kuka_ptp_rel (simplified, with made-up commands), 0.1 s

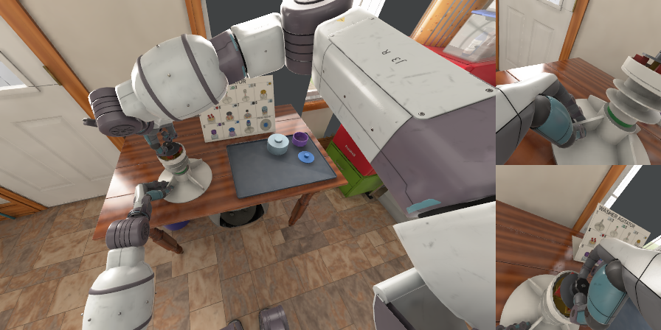R joints 125 10 -108 100 63 -89 120, 709 128 963, 0 0 -100, 89 -45 0, 14, tips 21 34 133, 26 81 136, 9 56 78. L joints 16 14 -3 122 8 -48 73, 656 195 794, 54 -60 -59, -74 -67 -1, 0, tips 22 -45 153, 29 -65 154, 6 -66 155. Torso joints 451. Base. Head -17 51. Camera 203 -23 1402, 60 -19 -78, -30 -95 0

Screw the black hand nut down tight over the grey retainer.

R: GRIP(0.0)
R: SET_thumb({thumb_x -0.4, thumb_y -2.4, thumb_z 1.2})
R: SET_index({index_x -0.8, index_y 2.6, index_z 2.6})
L: GRIP(0.0)
